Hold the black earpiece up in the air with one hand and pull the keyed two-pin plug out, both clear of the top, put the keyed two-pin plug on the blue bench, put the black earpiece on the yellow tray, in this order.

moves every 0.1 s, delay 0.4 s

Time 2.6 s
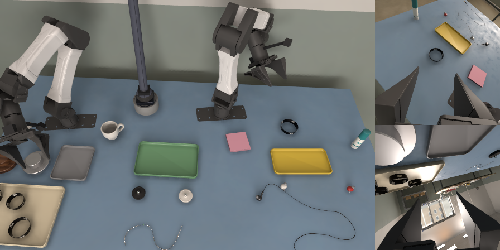C554 R380694357537548420593489536075 L586684432542564436420493441075

hold
L497503492504506497500
L492507479509516494495
L488511464515528488500
L485513452519539483500
L486511450522546478500
L491507454524550473495
L496508458522552472500
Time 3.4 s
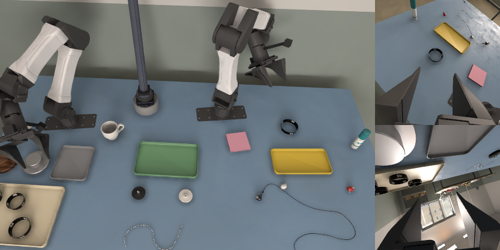C554 R380694357537548420593489536075 L585685428538565434415496447070

L498511460519552473500
L500513463517552473500
L500514464515552472495
L500515466513552472500
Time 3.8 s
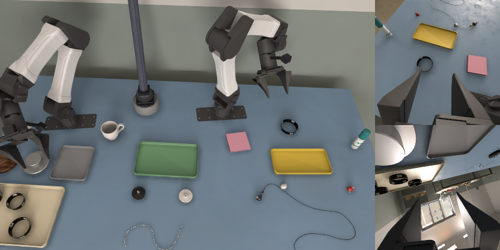C554 R380694357537548420593489536075 L581687412519571432402519491065

L501514466512553471500
L503513467510553469500
L503513467508554469495
L503513467506554469500
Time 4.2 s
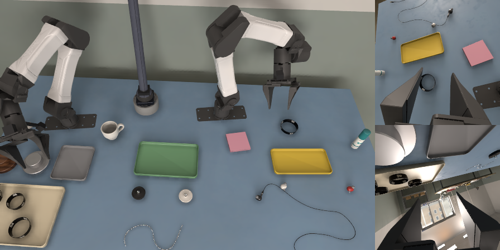C554 R380694357537548420593489536075 L579689399502577436417537542060

L503514467505554469500
L503514466503554469500
L503514465502555469495
L503514464500555469500
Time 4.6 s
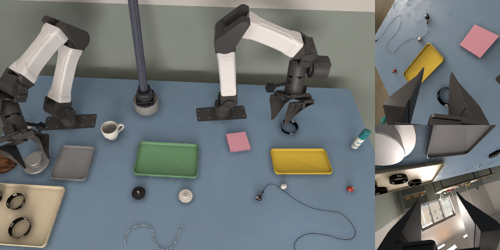C554 R380694357537548420593489536075 L577692388490582443459549577055

L503514462499556469500
L503514461498556470500
L502513460496556470500
L501514459495557471500
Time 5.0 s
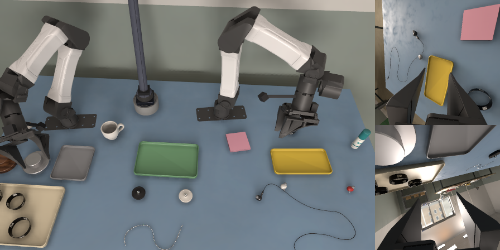C554 R380694357537548420593489536075 L575695377483586451513551585050

L499514458494557471500
L497514456493557471500
L495514454491558472500
L493515453490558472500
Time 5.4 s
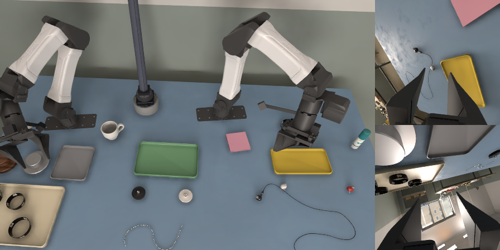C554 R380694357537548420593489536075 L572698366480589459564544563050

L491515451489558473500
L487520456489557475500
L484527463491555478500
L484530469492548481500
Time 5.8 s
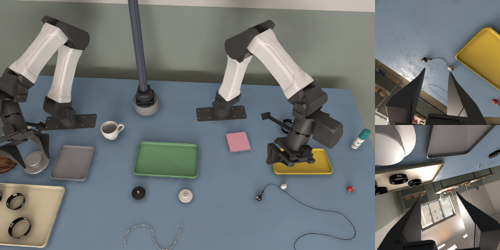C554 R380694357537548420593489536075 L568701356479591464592531525050

L487533473494538484500
L491535479496526489500
L496535485498515493500
L500529488499507495500
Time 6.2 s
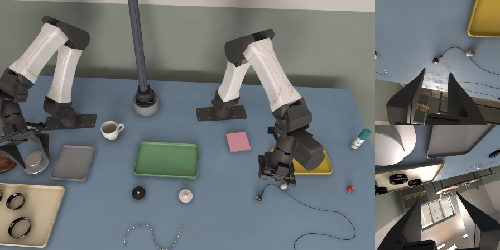C554 R380694357537548420593489536075 L561707344478592467594511468050

L502521492
hold
hold
L501509497500501499500
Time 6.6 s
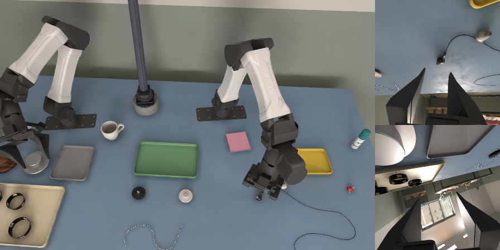C554 R380694357537548420593489536075 L557714340478592469587503450050

L503508492498500502500
L504509487497500505497
L502518491498499507500
L498525498500500508500
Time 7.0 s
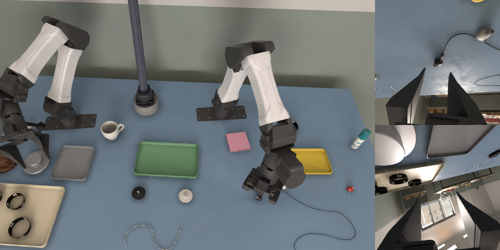C554 R380694357537548420593489536075 L558716338480592467587501450050

L497525500500500506500
L496523501501500505497
L495521502501501504500
L496518500
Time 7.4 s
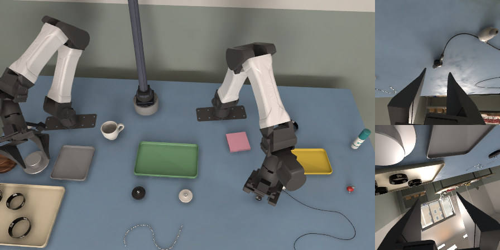C554 R380694357537548420593489536075 L558718337477591467587504451047

hold
hold
L498510500
hold
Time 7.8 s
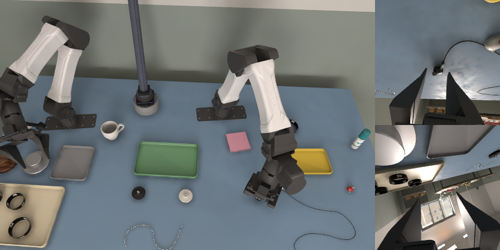C554 R380694357537548420593489536075 L558722337475591467587507451044

R501499500501500499493 L498510502501501502493
R504491498507501496500 L498511503
R510482495515502493494 L499512503501501502493
R527474490522503490500 L499513504
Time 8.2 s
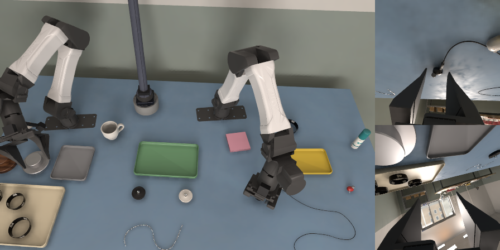C554 R380694357537548420593489536075 L558723337475591466587506451044

R546470484524505490493 L500512503501501502493
R565476480524508490500
R576485479523512489493 L499511504502501502493
R579492479522517490500
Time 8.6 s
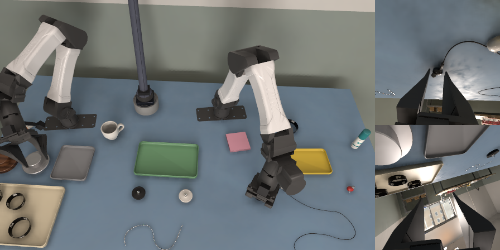C554 R381693356538552423592484535062 L558723337475591466587506451031

R579495478519520492494 L499511503502501502493
R580495477514522493500
R582494477510522493493
R583496479507522493500
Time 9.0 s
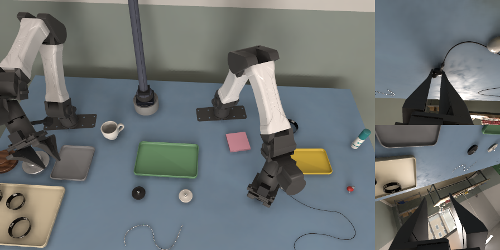C554 R406685350547563438588468535048 L558723337474591466587506451020

R584497482505522492493 L497508502501501502500
R586498485503520491500 L487489494500498504500
R588499489501519490495 L474471486499494507500
R590500494500517489500 L458468482504485516500
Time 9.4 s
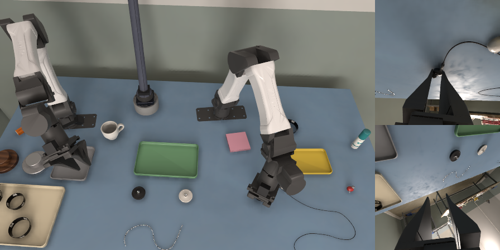C554 R431686348545570444589460521035 L558723337474590466587506451019

R593500497499516488500 L444469480509476526500
R593501499498515487500 L436472483513468534500
R592502501498514486500 L433478491519463541500
R589503502498514485500 L434483495523461544500
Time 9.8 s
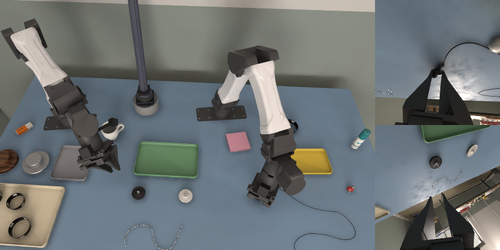C554 R457689348542571444589455509023 L555721335473590466588509453019

R585504502498513485500 L435482494524462545500
R577505498498511487500 L437481497527464543500
R568506492498509489500 L439483502529467542500
R552511484500507494500 L445485504528472538500
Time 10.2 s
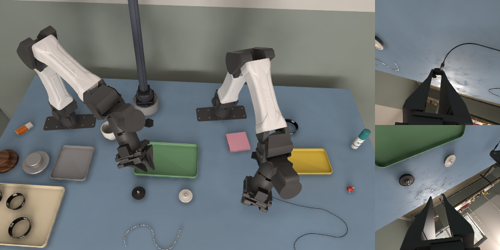C554 R482692351543568441585448502023 L540713330459583463591536479019

R536515478501504499500 L452486505526476533500
R524516477501502502500 L459482504519482525500
R515515481501500504500 L466476501510488517500
R507514486501499504500 L474476498
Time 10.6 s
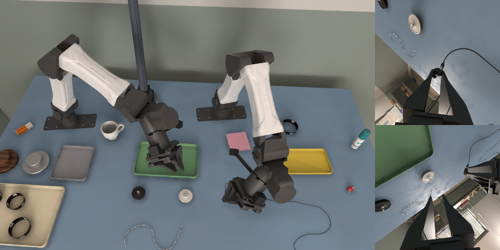C554 R502695352545564439580441497023 L526708330442574465574565515019

hold
hold
L493484498
hold
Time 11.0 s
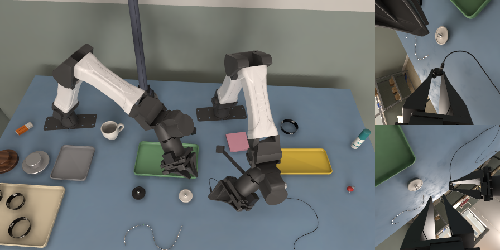C554 R509697347545564438580440496023 L517706331434568468558573536019

hold
R506503495501500498500
R515498492501501492500
R520502490502502488500
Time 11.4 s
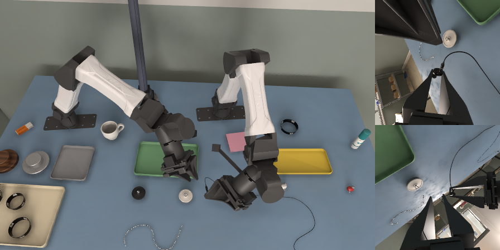C554 R509698346545564438580441496023 L515703331434567466556574537019

R520510489503502486500
R522509487503502486500
R524502483502502486500
R522502483501501490500
R519505485501500494500
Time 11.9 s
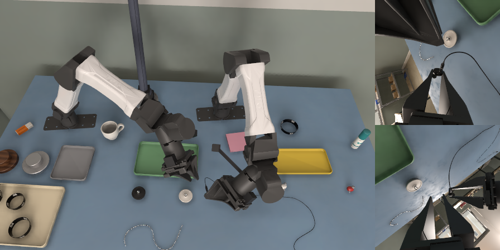C554 R511698346547563438578438496023 L515703331434567466556574537019

R517504486500500497500
R513507488
R512507490
R510506492500499498500
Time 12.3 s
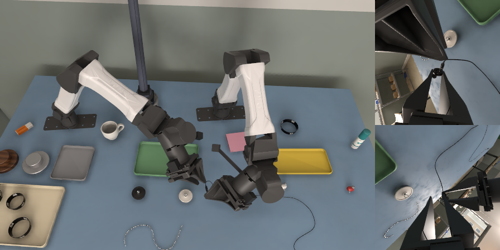C554 R515698343552559438572431495023 L515703330434567466556574537019

hold
hold
hold
hold
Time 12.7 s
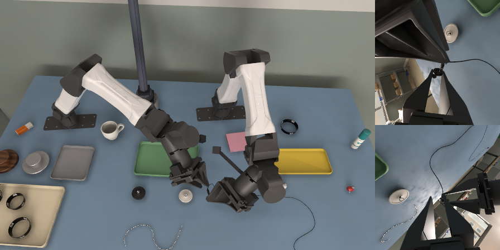C554 R517699342552559438572431494023 L517704329436567463558574535019

hold
R505503492500499501497
R505505491500498503496
R504505489
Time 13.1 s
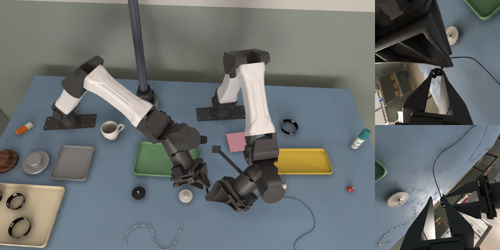C554 R518700341553559439572430495023 L516703329434567464557575535019

R502508488
R498511489
hold
R498513493
R498512495502499504497
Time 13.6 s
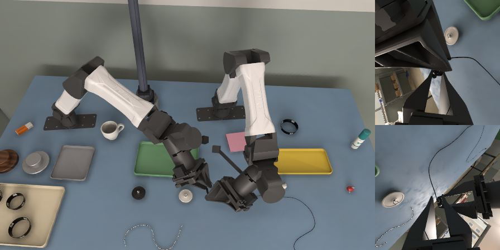C554 R520698340554558439571430496019 L516703329434567464557575535019

hold
hold
hold
hold
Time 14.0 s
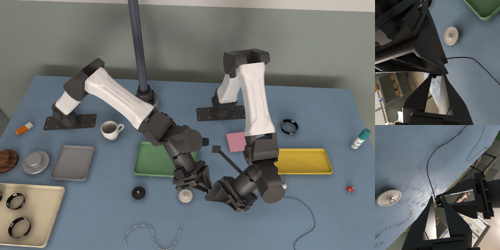C554 R519698338553559439572431496019 L516703329434567464557575535019

R497504496500499501496
R496498496499498499494
R496496496499498499496
R496497497499499499497
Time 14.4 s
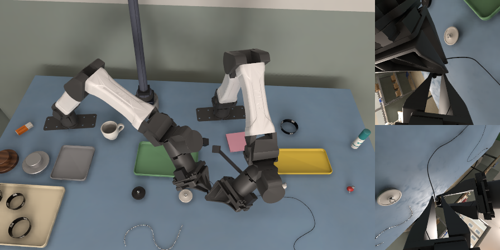C554 R519698338553559439572431496016 L516703329434567464557575535019

R496496497499499499497
hold
R496496497
R496496497499500499504
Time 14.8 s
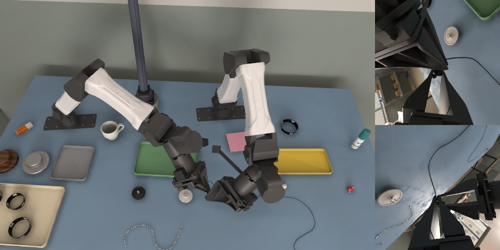C554 R519698338554559440572431497006 L516703329434567464557575535019

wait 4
R501499505501498499500 L499493497497500501500
R505501513502496500500 L505495489494499498500
R507502521504493500500 L509495482491498496500
R509503528505491501500 L512495476489497495500
R509504533506490501500 L514494471486497493500
R511505540508487502500 L517493465483496492500
R512506548509485502500 L520492460481495490500
R513506554510483502500 L523491455479495489500
R513507555 L523490455479495489500
L519489463482496492500
L513493476
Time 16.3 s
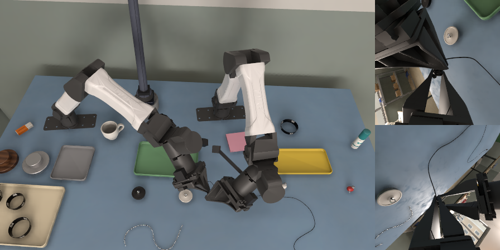C554 R520698340555559441572431498005 L517703329435567464557574535019

hold
R495499506502498502500
hold
hold
